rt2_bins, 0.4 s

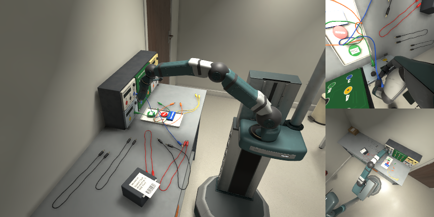R -34 -743 180, -58 -59 -56, 71 -1 -71, 3, tips 18 34 106, 18 58 108, 7 45 62. Base. Camera 968 -269 857, -78 -24 -58, -30 95 0

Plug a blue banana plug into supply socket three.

0 128 116 128 128 128 128 255 129 133 125 129 124 126 128 128 128 128 128 128
